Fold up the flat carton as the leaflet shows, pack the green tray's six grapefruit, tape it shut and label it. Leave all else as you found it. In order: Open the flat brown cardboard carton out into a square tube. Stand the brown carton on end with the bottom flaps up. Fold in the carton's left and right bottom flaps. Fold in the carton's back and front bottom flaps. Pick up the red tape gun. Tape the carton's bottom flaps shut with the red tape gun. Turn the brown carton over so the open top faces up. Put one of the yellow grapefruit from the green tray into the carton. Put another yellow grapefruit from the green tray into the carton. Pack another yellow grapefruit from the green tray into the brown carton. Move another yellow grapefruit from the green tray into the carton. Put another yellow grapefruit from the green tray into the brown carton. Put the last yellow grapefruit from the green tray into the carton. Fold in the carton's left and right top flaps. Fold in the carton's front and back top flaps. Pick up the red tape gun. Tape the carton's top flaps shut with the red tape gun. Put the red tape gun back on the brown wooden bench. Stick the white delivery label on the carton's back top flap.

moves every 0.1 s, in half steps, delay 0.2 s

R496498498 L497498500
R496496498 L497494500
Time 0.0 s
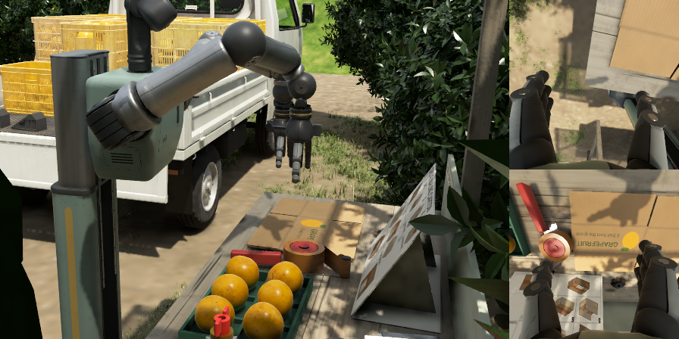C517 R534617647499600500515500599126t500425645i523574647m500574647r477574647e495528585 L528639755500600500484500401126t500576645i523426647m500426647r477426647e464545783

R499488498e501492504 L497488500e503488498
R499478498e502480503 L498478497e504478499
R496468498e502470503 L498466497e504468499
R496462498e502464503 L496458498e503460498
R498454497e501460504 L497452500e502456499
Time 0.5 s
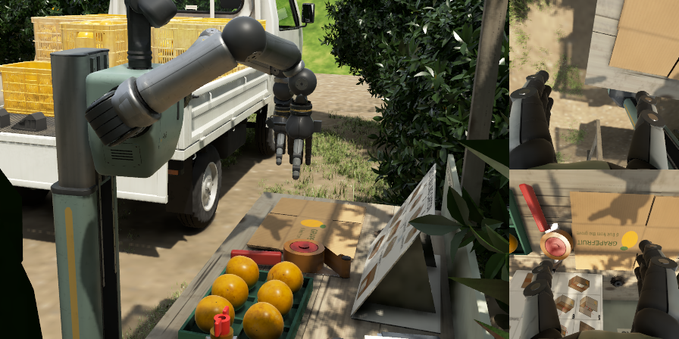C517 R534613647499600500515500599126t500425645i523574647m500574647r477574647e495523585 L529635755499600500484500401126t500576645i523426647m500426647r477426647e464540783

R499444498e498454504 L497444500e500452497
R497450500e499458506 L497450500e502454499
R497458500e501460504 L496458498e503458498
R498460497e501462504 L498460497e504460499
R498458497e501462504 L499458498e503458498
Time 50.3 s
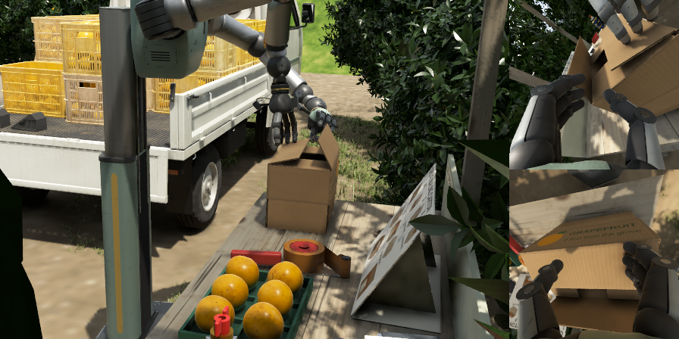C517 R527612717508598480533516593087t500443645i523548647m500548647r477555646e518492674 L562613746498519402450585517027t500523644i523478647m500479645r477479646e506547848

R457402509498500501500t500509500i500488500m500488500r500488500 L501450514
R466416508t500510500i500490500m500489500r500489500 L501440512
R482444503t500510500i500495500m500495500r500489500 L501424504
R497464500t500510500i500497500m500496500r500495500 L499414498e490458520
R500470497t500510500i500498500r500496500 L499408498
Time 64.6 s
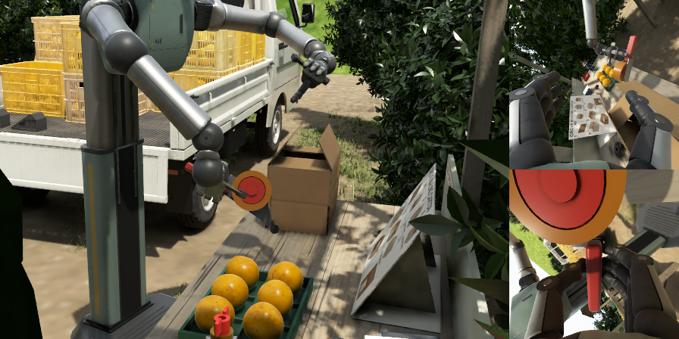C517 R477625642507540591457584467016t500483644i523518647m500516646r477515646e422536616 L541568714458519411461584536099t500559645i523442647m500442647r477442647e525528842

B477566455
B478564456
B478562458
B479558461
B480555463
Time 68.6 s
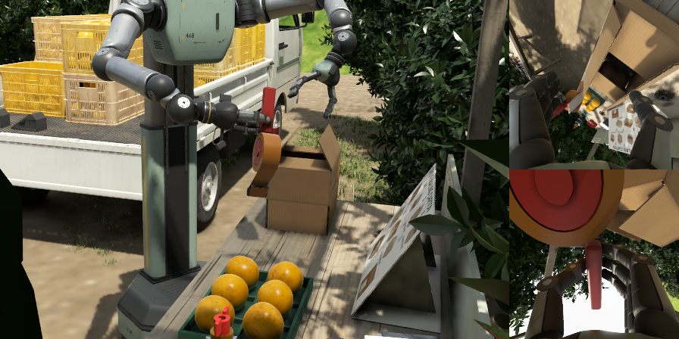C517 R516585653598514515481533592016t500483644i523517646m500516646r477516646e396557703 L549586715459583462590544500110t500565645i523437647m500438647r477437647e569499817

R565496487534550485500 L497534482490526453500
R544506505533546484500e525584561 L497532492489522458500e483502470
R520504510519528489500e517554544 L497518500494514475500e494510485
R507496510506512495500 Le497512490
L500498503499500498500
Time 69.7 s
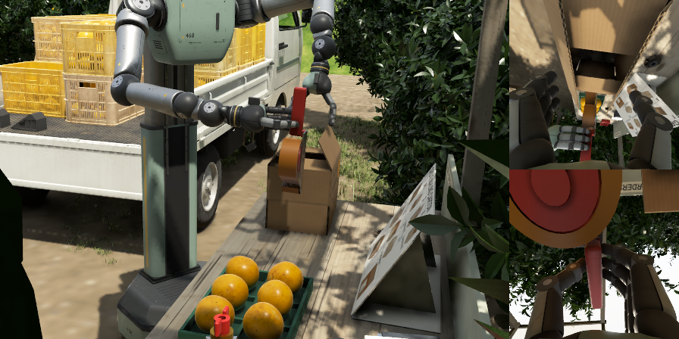C517 R530585647597504477523503597016t500483644i523517646m500516646r477516647e403575716 L549594710484591461597507477110t500565645i523437647m500437647r477437647e564497809

hold
hold
L498498504
hold
R499496506 L498508504t500496500i500502500m500502500r500502500
R501496512500500497500 L500532503t500492500i500505500m500505500r500506500
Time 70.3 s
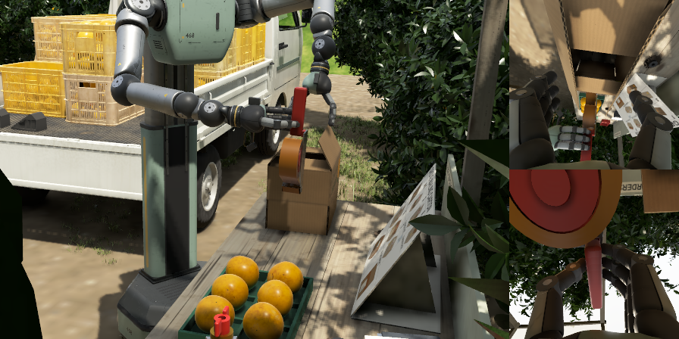C517 R530585647597504477523503597016t500483644i523517646m500516646r477516647e403575716 L549594710484591461597507477110t500565645i523437647m500437647r477437647e564497809

R502498516 L498554501t500489500i500508500m500508500r500509500
R503500518502500496500i500484494m500485494r500489497 L497562502t500490500i500510500m500510500r500511500
R502500516502500496500 L497558502501500502500t500502501i500511500m500511500r500511500
R503498518502500496500 L496556505502500503500t500506500i500498500m500511500r500511500
R503496518502500496500 L495554506501500504500m500511500r500511500
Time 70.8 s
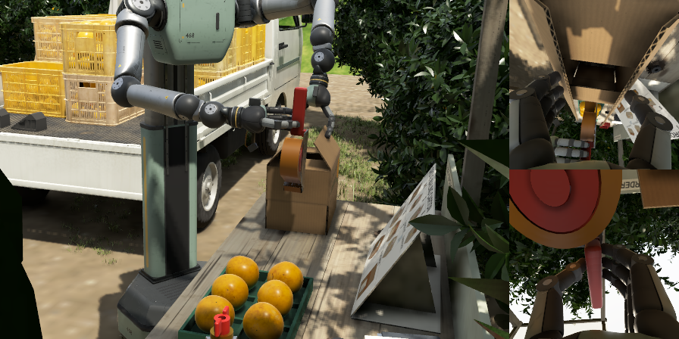C517 R531586650597502477523500597016t500483644i523517646m500516646r477516647e403577718 L549607710483591461597508477091t500557645i523446646m500449647r477449647e564505806

R503500518503500498500 L495548506501500504500m500511500r500510500
R503502515503500498500 L498542507t500491501i500507501m500498500r500499500e500538493
R505500514502500496500 L499540506502500503500t500490501m500498500r500497500e500538493
R505500511502500496500 L499538506504500505500t500487501i500511500m500501500r500500499
Lt500487502i500512501r500503500
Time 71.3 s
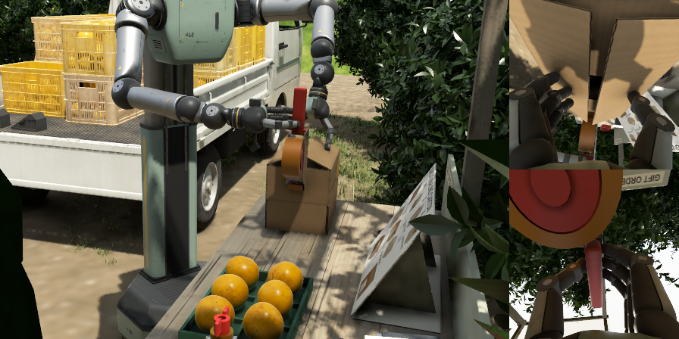C517 R532586654597500477523497597016t500483644i523517646m500516646r477516647e403580720 L548615710482590461597509477087t500561644i523443646m500456647r477457647e565512805

R501498502t500522490i500485494r500488495 Lt500486501i500513501m500505500r500504500
L496522508t500485501i500514501m500505500r500505500
Lt500485501i500516501
Lt500484501i500517501m500504500r500504500
Lt500484501i500518501m500504500r500504500
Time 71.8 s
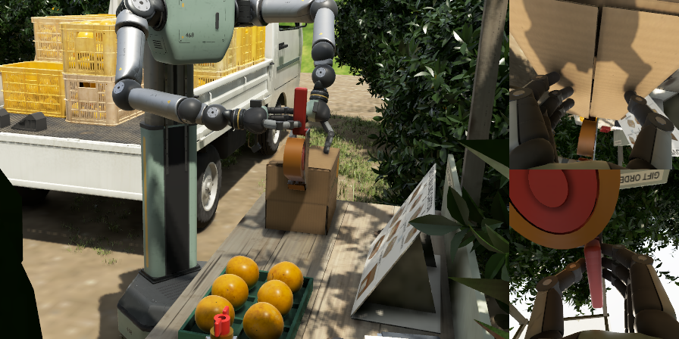C517 R532586655597499477523496597016t500482644i523516646m500516646r477516647e403580720 L548616710481590461597510477076t500555644i523443646m500461647r477463646e564513804

R502498503 Lt500484500i500519501m500505499r500505500
Lt500484499i500520500m500505499r500505499
hold
Lt500487499i500522501m500504500r500503500
Lt500488499i500521501
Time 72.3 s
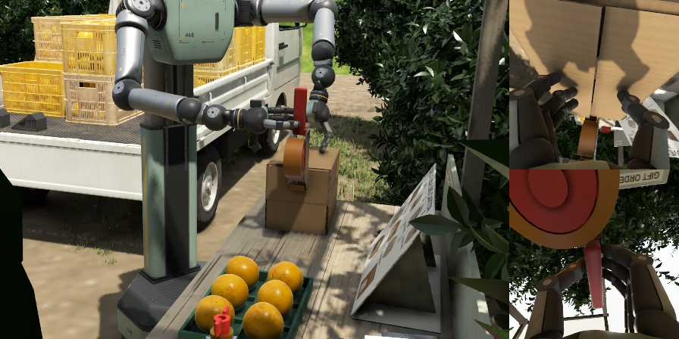C517 R532586655597499477523496597016t500482644i523516646m500516646r477516647e403580721 L548617710481590462597511477058t500543644i523447645m500467646r477469646e564514804

hold
Lt500492500i500515500m500499500r500499500
Lt500496500i500511500m500497500r500497500
Lt500500501i500508500m500496500r500496500
R500496503510500497500 Lt500502500i500507500m500496500r500496500
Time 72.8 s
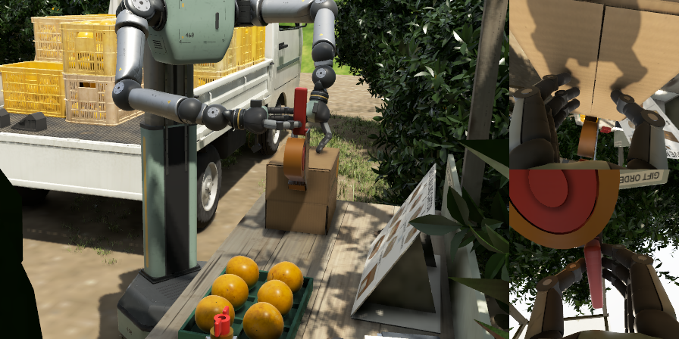C517 R532586655597499477523496597016t500482644i523516646m500516646r477516647e403580721 L548617710480590462597512477048t500535644i523458646m500469646r477469646e564514804

R498498504525500494500 L498518507t500502501
R499498506534500492500 Lt500503501m500497501r500497501
R499498508539500492500i500489496r500485495 Li500506501
R499496508536498491500 L500520507t500503501
R499496508534498492500t500524489i500495498m500487495r500481493 L500522507501500502500i500505501
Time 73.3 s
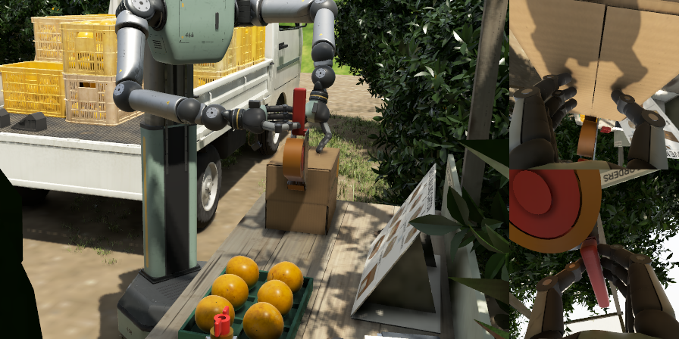C517 R532586655597499476523474594016t500481645i523511644m500515646r477520648e404582723 L548617710480590462597511477054t500536644i523459646m500464647r477464647e564514804

R501490509526500496500i500498499m500488495r500479492 Lt500503501
R504480509518500497500 L498522507
R504470509512498496500i500501501r500477492
R501464509t500527488i500496499m500490496r500478492 Lt500504501
R503458510506498498500
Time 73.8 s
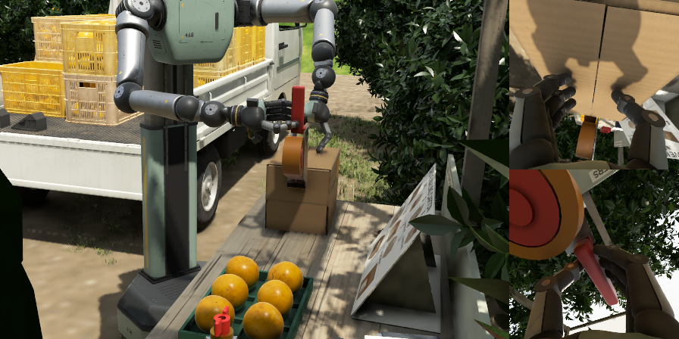C517 R531583655597499476521459589018t500479645i523508643m500514646r477523648e404583723 L548617710480590462597512477055t500536644i523459646m500464647r477464647e564514804

R504458512504498499500
R506470525491500501500
R511482542476500505500
R512488551466498508500
R513488552461498508500
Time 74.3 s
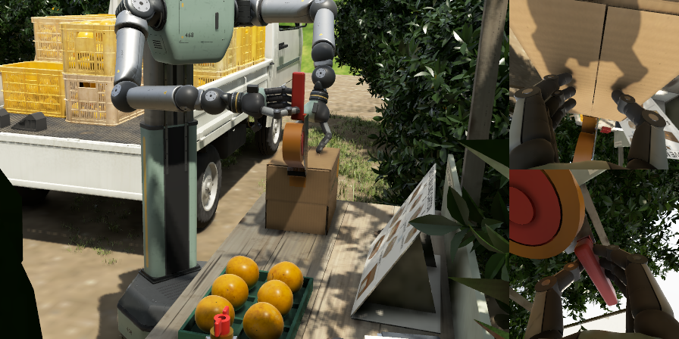C517 R531575659597499476522471593018t500479645i523507644m500515646r477522648e401582723 L548617710480590462597512477055t500536644i523459646m500464647r477464647e564514804

R515492554461500508500
R513494555463500507500
R514492559463500507500
R515494561466500508500i500493497r500481493
R515498561470500507500
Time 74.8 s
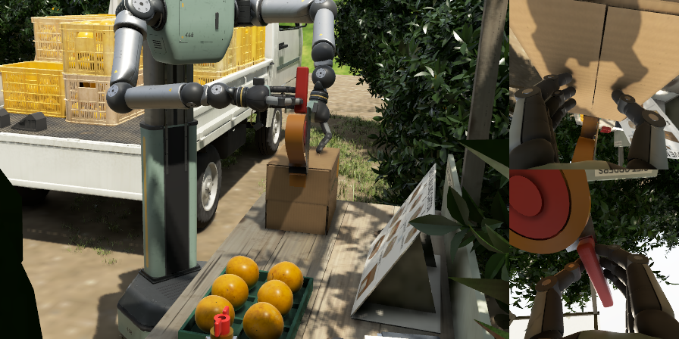C517 R535573673597499477523509597017t500480645i523510644m500515646r477520648e397584724 L548617710480590462597512477055t500536644i523459646m500464647r477464647e564514804

R514500559476500505500
R514502557482498503500
R513508555490498503500
R512508553494500502500
R513508555496500501500
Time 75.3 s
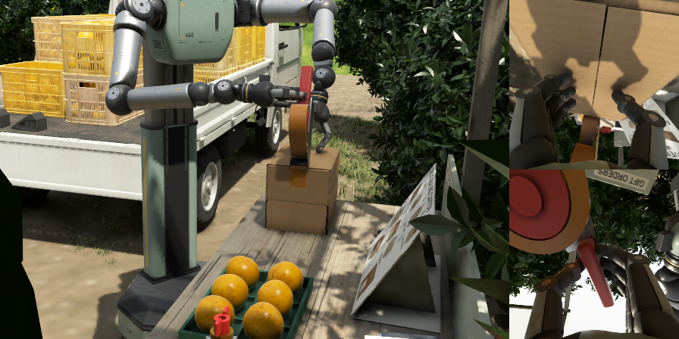C517 R539573689597499478522531593017t500480645i523509644m500515646r477521648e396586727 L548617710480590462597512477055t500537644i523459646m500464647r477464647e564514804

R510508540490500503500
R507506522482500503500
R502502506487500502500
Rt500525488m500490497r500480493
R499500498500500500500
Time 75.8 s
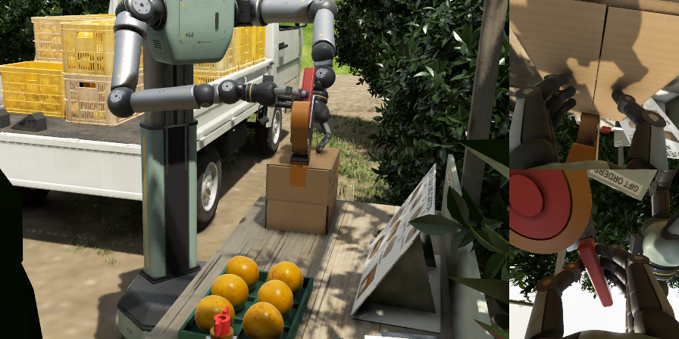C517 R541574698597499478521542588017t500480645i523510644m500515646r477520648e397588730 L548617710480590461597512477055t500537644i523459646m500464647r477464647e564514804

R500500500
Lr500499500
L499502506t500506501i500501501m500497500r500497500
R503498500 L500476507501502502500t500512501i500494501m500490500r500490500
L532456506483508510500t500516501i500488500m500485500r500485500
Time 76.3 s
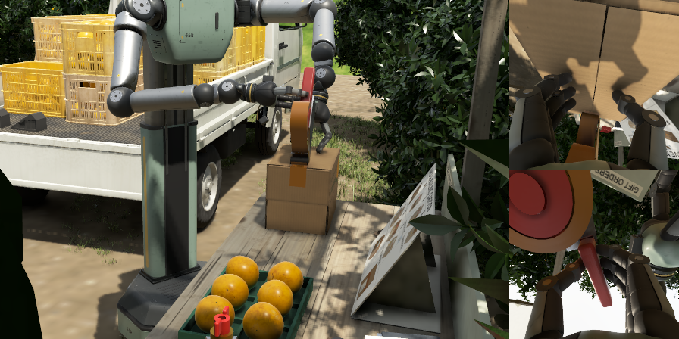C517 R541574698597499478521542588017t500481645i523510644m500516646r477520648e397588730 L548617710480590462597512477057t500538644i523460647m500463647r477463647e564514804

R499494506 L568444508458514521500t500513500i500488499m500487499r500487499
L591454513444516526500r500492499
R503494508 L597466511442518525500i500496500m500496500
R502496503 L588504508448516523500
R500496500 L570542504457514519500
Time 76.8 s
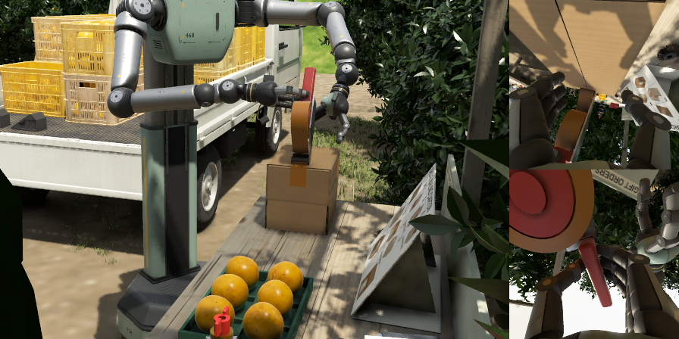C517 R541574698597500478520543588017t500481645i523511644m500516646r477520648e397588730 L565606711459567438590517460088t500553645i523448646m500448646r477448646e574521824

Rt500524489i500490496r500480492 L541556502473508510500t500501500
R497496500 L514546502488502504500
L498530501
R496494505 L496528505
R501496514504500499500 L497516502
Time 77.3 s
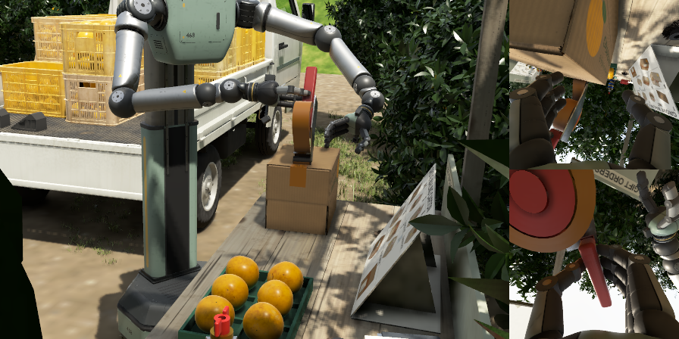C517 R542574698597500478521542588017t500481645i523511645m500516646r477520648e397588730 L575617711449548429585516450090t500554645i523447647m500447647r477448646e571540822

R505502524510500497500 L495516504i500502500
R509508543 L495514504
R512510561497500500500 Li500503501
R515512571491500501500 Li500504501
R515514575491500501500 Li500505501
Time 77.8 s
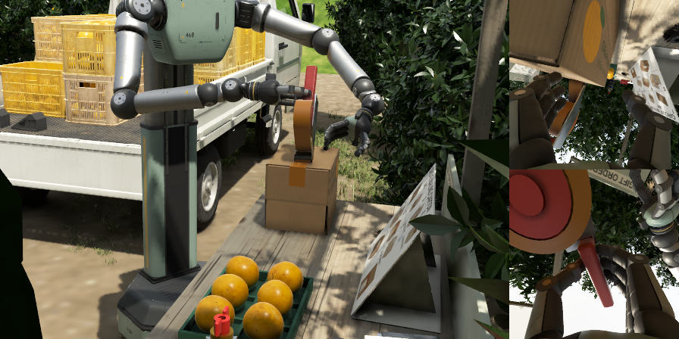C517 R544574707597499478521540589017t500481645i523510644m500516646r477521648e399591734 L575617711449547429585518450090t500554645i523444646m500447647r477448646e570542821

R517512577494500502500
R517510577496500501500e523524542 Li500506501
R517508581497500500500
R517506581498500501500 Li500506501
R516504583500500500500 Li500507501
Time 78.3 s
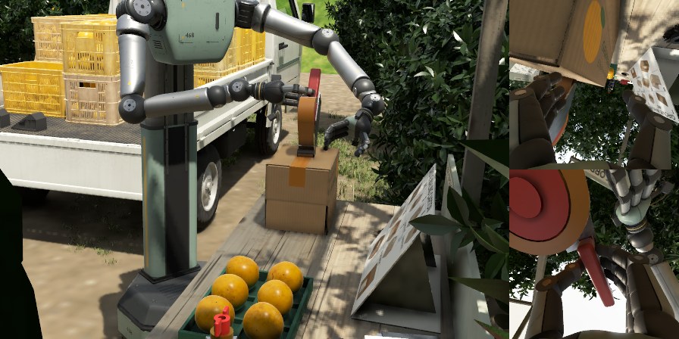C517 R549577728597499478520548586017t500481645i523510644m500516646r477521648e404597744 L575617711448547429585518450090t500554645i523445646m500447647r477448646e570542821

R516502583500500500500
R517502581500500500500i500493497m500491497r500478491
R517504581 Li500508501
R515504575499500498500
R514504569496500501500
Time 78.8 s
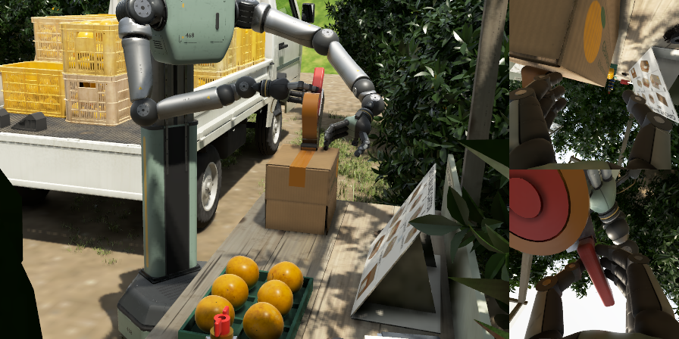C517 R555578751597500478520550584017t500481645i523510644m500516646r477522648e411601757 L575617711448547429585518450090t500554645i523445646m500447647r477448646e570542821

R510506562487500502500 Li500508501
R507504550478500504500 Li500509501
R500504544472500506500
R497506544468500506500i500490496
R493518545472500506500t500523489i500485494r500484494
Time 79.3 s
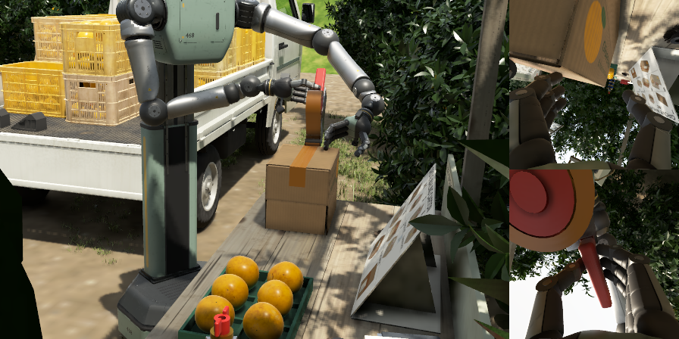C517 R558580767597500477517565574016t500481645i523514645m500516646r477517646e416602764 L575617711448547429585518450090t500554645i523446646m500447647r477448646e570542821

R492528540482500503500i500478491r500491497 Li500510502
R491540531488500501500
R490542517491500501500
R490528500490500503500
R491510487485500503500
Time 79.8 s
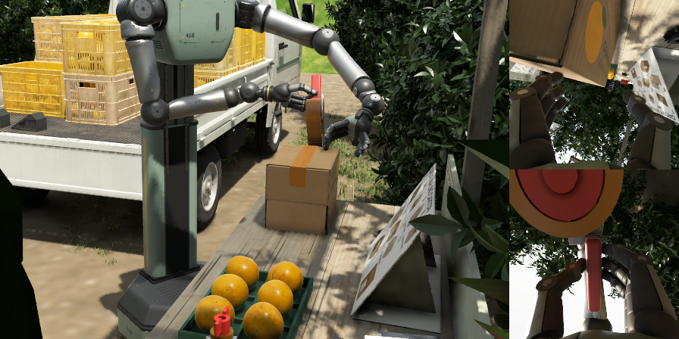C517 R556589776597500477515577563016t500482644i523517646m500516646r477514646e415603768 L575617711448547429585518450090t500554645i523446647m500447647r477448646e570542821

R494496485474498504500 Li500510501
R496492491461498508500
R498492497458500511500 Li500510500
R498492497458500511500i500478490
R498494494472500506500t500522490i500475489r500493498
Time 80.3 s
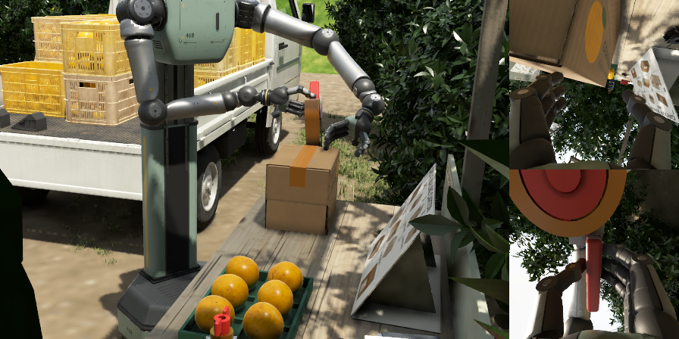C517 R555590775598501478509591542016t500482644i523519647m500516646r477513645e415602762 L575617711448547429585518450090t500554645i523447647m500447647r477448646e570542821

R497496492486502501500i500476490r500495498
R497500492493502500500
R497500492
Ri500471488r500496499
R506496491515502497500 Li500508501
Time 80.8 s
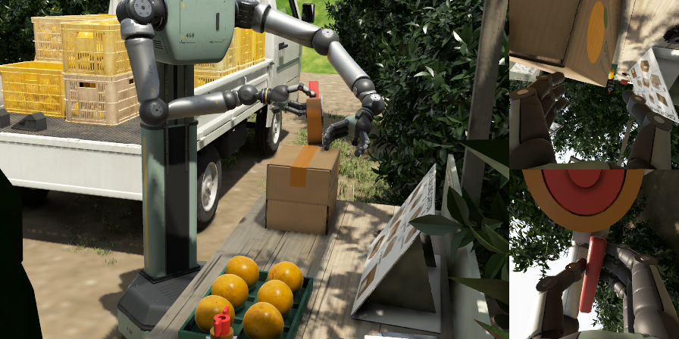C517 R555590775598501478506594532017t500482645i523522647m500517647r477511645e416601761 L575617711448547429585518450090t500554645i523448647m500447647r477448646e570542821

R517494490540502490500i500473488r500497499
R521500495548502487500i500471487
R518508501542500489500i500474488r500493497 Li500507501
R507528510524500495500
R496544518502500499500
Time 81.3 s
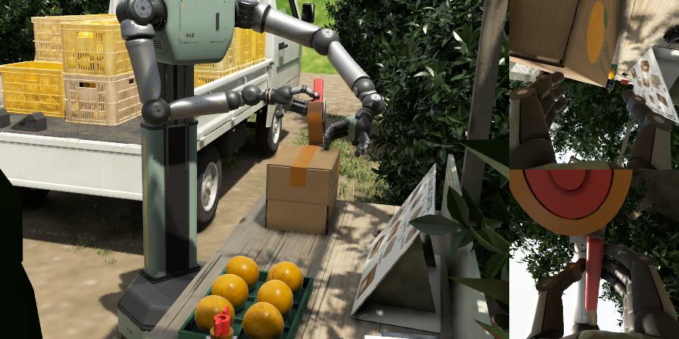C517 R560590774597501478514578561017t500482644i523519646m500516647r477513646e418602766 L575617711448547429585518450090t500554645i523447647m500447647r477448646e570542821

R489536505491500501500
R490514490487500502500
R493498483474500504500
R495494489461500508500
R498492494457500509500i500474487r500494498
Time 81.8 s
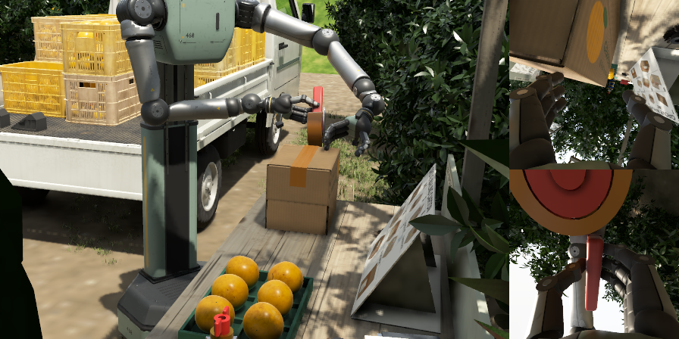C517 R559598774597500478512582555017t500482645i523519646m500516647r477513646e416602766 L575617711448547429585518450090t500554645i523447647m500447647r477448646e570542821

R498492497457500509500
R498494497470500507500
R496496495485500503500i500476490r500497499
R497496492
Ri500473489r500498500
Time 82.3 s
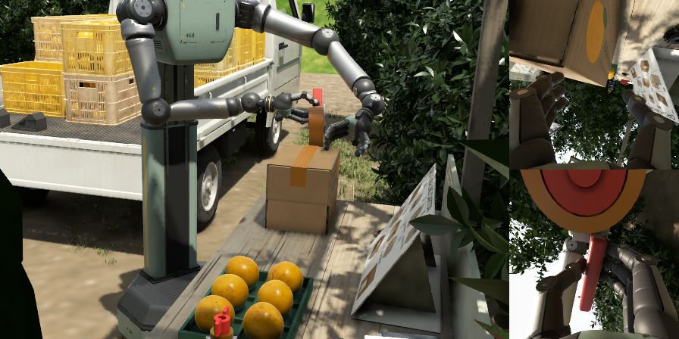C517 R559596774598501478506595532017t500482645i523522646m500517647r477511645e418601761 L575617711448547429585518450090t500554645i523447647m500447647r477448646e570542821

Ri500471487 Li500507501
R498494494508502497500
R499490498522502493500i500472488r500498499
R497488502529502492500i500469485
R494486505530500493500
R487480502521500495500i500472487r500494498
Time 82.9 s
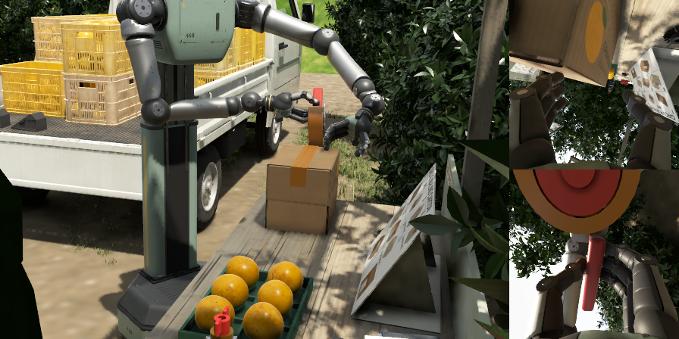C517 R559595774597501478509589544017t500482644i523519645m500517647r477514646e417602764 L575617711448547429585518450090t500554645i523447647m500447647r477448646e570542821

R480476500510500497500
R483480497491500501500 Li500507501
R490484497469500505500
R496488498459500508500 L497514502499500496500
R498492497457500509500
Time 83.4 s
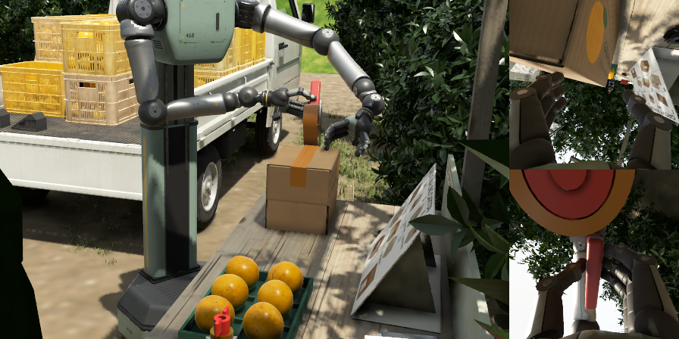C517 R555591774597501478511585552017t500482644i523519645m500516646r477513646e415602763 L575617711448547429585518450090t500554645i523447647m500447647r477448646e570542821

R498496497470500507500i500474488r500496499
Ri500477490r500498499
hold
Rt500521491i500471488m500490497r500499500
R497498492493500500500i500469486
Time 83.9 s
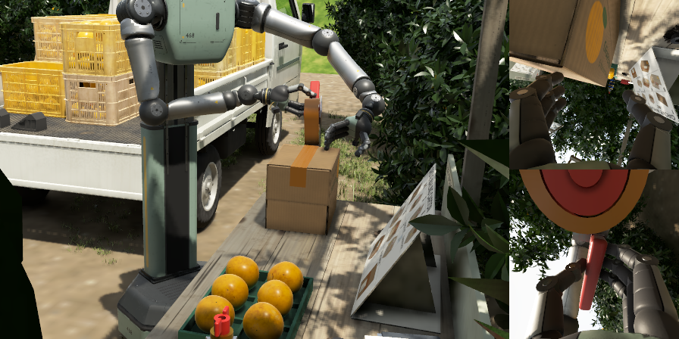C517 R555590775598501478506595532017t500482644i523523646m500517647r477512646e416601761 L575617711448547429585518450090t500554645i523447647m500447647r477448646e569543821

R497498492490500500500i500470487
R497498492487502502500i500473489 Li500507500
R497496492485502503500i500475491
R497498492484502502500
R497508492484502502500
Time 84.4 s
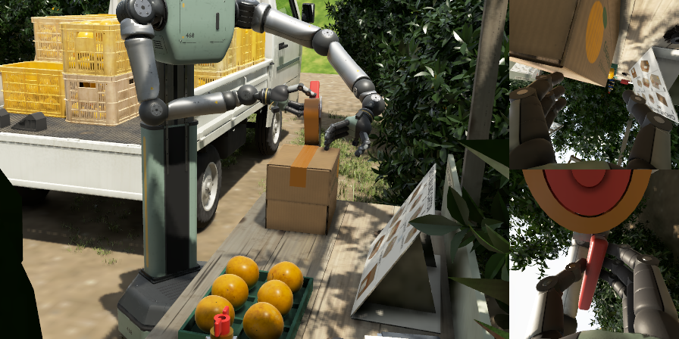C517 R555589775598501478505596529017t500482645i523524646m500517647r477512646e416601760 L575617711448547429585518450090t500554645i523447646m500447647r477448646e569543821

R497520492
R499528491490500503500i500474490r500501500 Li500507501
R497530490490500503500
R497530490488502501500i500472489
R497530490t500520491i500472489m500492498r500491495
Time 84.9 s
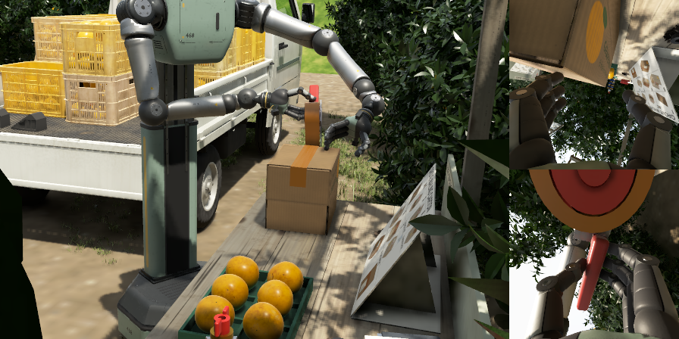C517 R555595775598501479504597525018t500482645i523525647m500517647r477512646e416601760 L575617711448547429585518450090t500554645i523447646m500447647r477448646e569543821

R496512481496502501500i500473490
R492496469504502499500
R489478458513502498500i500474490m500490497r500495498
R487470452519502496500
R486460441530502493500
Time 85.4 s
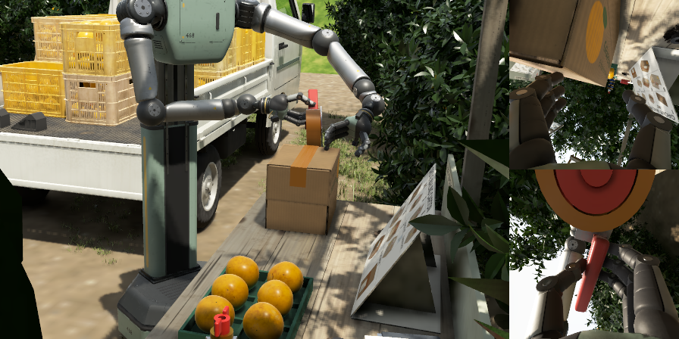C517 R554597771598501479506594532018t500482645i523525647m500518647r477510644e413601758 L575617711448547429585518450090t500554645i523447646m500447647r477448646e569543821

R486458436537502490500i500471488
R487468445531504492500i500469487
R490484465519504496500i500468486
R495488489518502497500 Li500508502
R501490512519502496500
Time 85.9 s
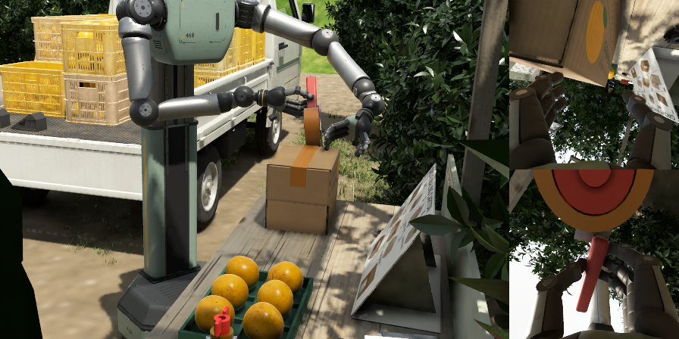C517 R552588760598500478513578561018t500482645i523525647m500518647r477510645e409601754 L575617711448547429585518450090t500554645i523447646m500447647r477448646e569543821

R504486529521502495500i500468485
R506484538524502495500
R504480532521500495500 Li500509501
R500476520514500495500 L494514502
R498474511508500497500
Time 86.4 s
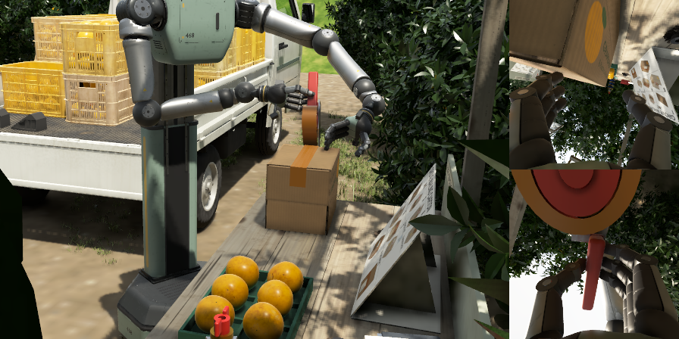C517 R553584766597500477518562576017t500481645i523520645m500516647r477512645e411603763 L575617711448547429585518450090t500554645i523447647m500447647r477448646e569542821

R496472508504500499500 L494512502
R481442509 L494498502i500508500
R464410509500500500500 L494480502i500508500
R455414493 L496460501
R455436476 L497448502i500498500
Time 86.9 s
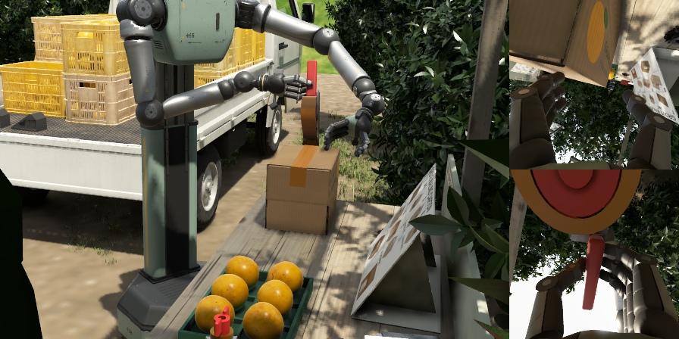C517 R550571769597500477518558579017t500481645i523520645m500516647r477511645e412603765 L575616711448548429585518450090t500554645i523452647m500447647r477448646e571541822

R468468476 L503462538i500494500
L513476579i500494500
L523486607i500496499e525470586
L525486613e519470583
Re500500503 L523486609e512474581
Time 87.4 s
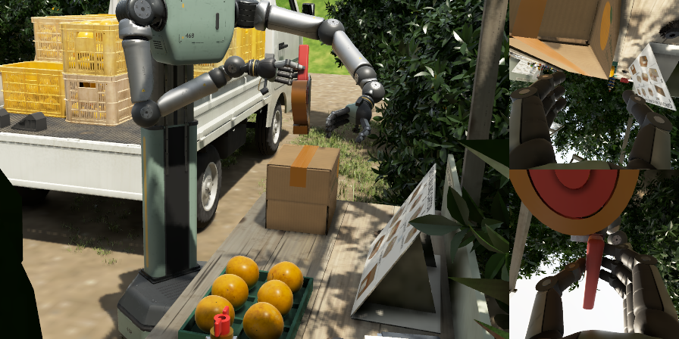C517 R544563765597500477518558579017t500481645i523519645m500516647r477511645e410602761 L578608725449548428585516451090t500554645i523448647m500447647r477447646e577531838

L517488601i500499500
L508490566
L501494524
hold
Ri500473487m500493497r500494498
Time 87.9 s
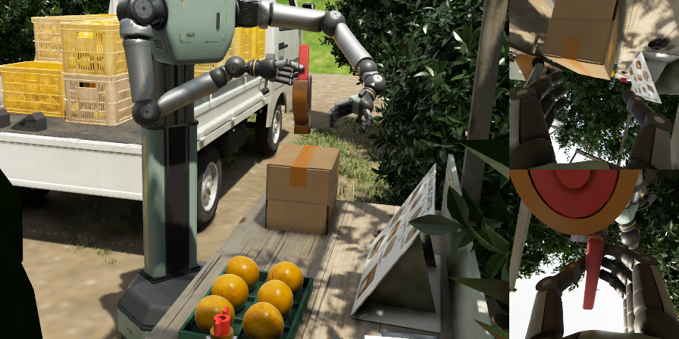C517 R544563765597500477518558579017t500481645i523519645m500516647r477511645e409603762 L583605746449548428585516451090t500554645i523447647m500447647r477447646e579526855

L498498501
hold
L497496502
R492494503
L496496498
